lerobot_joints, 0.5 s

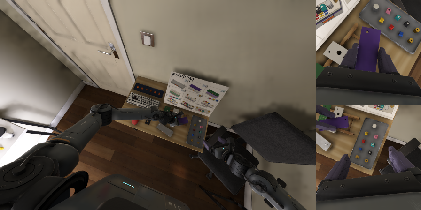R joints 0 82 -48 126 -12 -25 -113, 360 -299 187, 51 30 -81, 51 -86 0, 94. L joints 40 20 -84 82 -22 -24 -129, 448 -81 81, 30 -57 -77, -89 -45 -1, 49. Torso joints 634. Base. Camera 213 19 901, 34 12 -93, 34 -94 0
{"right_j1.pos": 0.2, "right_j2.pos": 82.4, "right_j3.pos": -48.1, "right_j4.pos": 126.3, "right_j5.pos": -12.0, "right_j6.pos": -24.8, "right_j7.pos": -112.7, "right_grip.pos": 100, "left_j1.pos": 40.4, "left_j2.pos": 20.4, "left_j3.pos": -84.5, "left_j4.pos": 81.9, "left_j5.pos": -22.3, "left_j6.pos": -24.4, "left_j7.pos": -129.0, "left_grip.pos": 52, "t1.pos": 634.2, "forward.pos": 0.0, "left.pos": 0.0, "turn_left.pos": 0.0}

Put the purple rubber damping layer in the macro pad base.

{"right_j1.pos": 0.2, "right_j2.pos": 82.5, "right_j3.pos": -48.1, "right_j4.pos": 126.3, "right_j5.pos": -12.0, "right_j6.pos": -24.9, "right_j7.pos": -112.7, "right_grip.pos": 100, "left_j1.pos": 53.1, "left_j2.pos": 22.8, "left_j3.pos": -93.1, "left_j4.pos": 69.0, "left_j5.pos": -40.6, "left_j6.pos": 11.0, "left_j7.pos": -152.5, "left_grip.pos": 41, "t1.pos": 634.2, "forward.pos": 0.0, "left.pos": -0.1, "turn_left.pos": 0.0}
